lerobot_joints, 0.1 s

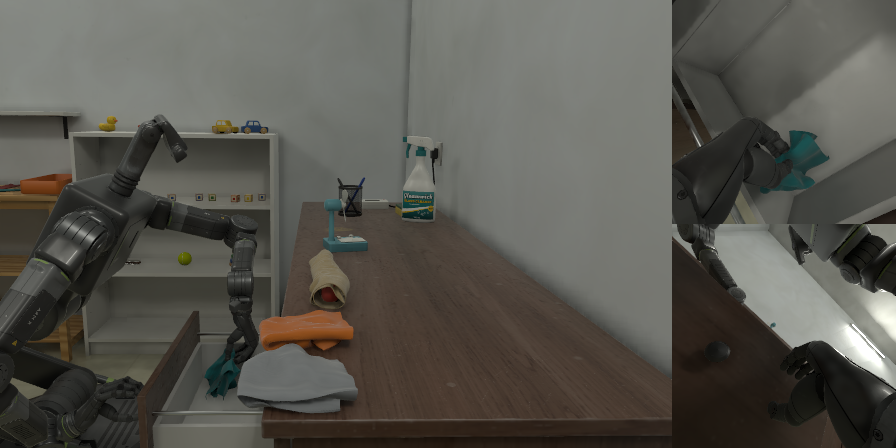R joints -3 42 -56 88 -134 -102 135, 266 -240 441, 99 -3 -14, 14 14 98, 50, tips 15 15 124, 21 79 125, 4 80 125, -13 79 122, -27 82 109. L joints 103 18 -104 101 69 -75 86, 450 3 441, -59 1 -81, -80 3 59, 0, tips 15 -42 122, 21 -56 125, 4 -56 125, -13 -52 121, -28 -53 110. Torso joints 16. Base. Camera 662 -1463 1108, 6 98 -18, 100 -6 1
{"right_j1.pos": -3.3, "right_j2.pos": 41.8, "right_j3.pos": -56.2, "right_j4.pos": 87.7, "right_j5.pos": -134.5, "right_j6.pos": -102.0, "right_j7.pos": 134.5, "right_grip.pos": 52, "right_thumb_x.pos": 14.9, "right_thumb_y.pos": 14.6, "right_thumb_z.pos": 124.3, "right_index_x.pos": 20.6, "right_index_y.pos": 79.2, "right_index_z.pos": 125.3, "right_middle_x.pos": 4.1, "right_middle_y.pos": 79.8, "right_middle_z.pos": 125.0, "right_ring_x.pos": -12.9, "right_ring_y.pos": 79.4, "right_ring_z.pos": 121.9, "right_little_x.pos": -27.2, "right_little_y.pos": 82.0, "right_little_z.pos": 108.9, "left_j1.pos": 102.6, "left_j2.pos": 18.3, "left_j3.pos": -104.0, "left_j4.pos": 101.2, "left_j5.pos": 69.5, "left_j6.pos": -74.6, "left_j7.pos": 86.0, "left_grip.pos": 0, "left_thumb_x.pos": 15.1, "left_thumb_y.pos": -41.7, "left_thumb_z.pos": 122.4, "left_index_x.pos": 20.6, "left_index_y.pos": -55.9, "left_index_z.pos": 125.1, "left_middle_x.pos": 4.3, "left_middle_y.pos": -56.2, "left_middle_z.pos": 124.8, "left_ring_x.pos": -12.9, "left_ring_y.pos": -51.8, "left_ring_z.pos": 121.3, "left_little_x.pos": -27.6, "left_little_y.pos": -52.8, "left_little_z.pos": 109.5, "t1.pos": 16.0, "forward.pos": 0.0, "left.pos": 0.0, "turn_left.pos": 0.0}

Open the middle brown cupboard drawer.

{"right_j1.pos": -3.3, "right_j2.pos": 41.9, "right_j3.pos": -56.2, "right_j4.pos": 87.9, "right_j5.pos": -134.5, "right_j6.pos": -102.0, "right_j7.pos": 134.4, "right_grip.pos": 52, "right_thumb_x.pos": 14.2, "right_thumb_y.pos": 14.2, "right_thumb_z.pos": 124.2, "right_index_x.pos": 20.6, "right_index_y.pos": 79.1, "right_index_z.pos": 125.3, "right_middle_x.pos": 4.2, "right_middle_y.pos": 79.2, "right_middle_z.pos": 125.1, "right_ring_x.pos": -13.0, "right_ring_y.pos": 79.5, "right_ring_z.pos": 122.0, "right_little_x.pos": -27.1, "right_little_y.pos": 82.1, "right_little_z.pos": 108.9, "left_j1.pos": 102.9, "left_j2.pos": 17.5, "left_j3.pos": -104.7, "left_j4.pos": 97.9, "left_j5.pos": 70.4, "left_j6.pos": -73.1, "left_j7.pos": 83.7, "left_grip.pos": 0, "left_thumb_x.pos": 16.8, "left_thumb_y.pos": -56.4, "left_thumb_z.pos": 116.4, "left_index_x.pos": 20.5, "left_index_y.pos": -46.5, "left_index_z.pos": 121.3, "left_middle_x.pos": 3.9, "left_middle_y.pos": -51.8, "left_middle_z.pos": 122.8, "left_ring_x.pos": -12.9, "left_ring_y.pos": -51.6, "left_ring_z.pos": 121.2, "left_little_x.pos": -27.5, "left_little_y.pos": -53.2, "left_little_z.pos": 109.5, "t1.pos": 15.4, "forward.pos": 0.0, "left.pos": 0.0, "turn_left.pos": 0.0}
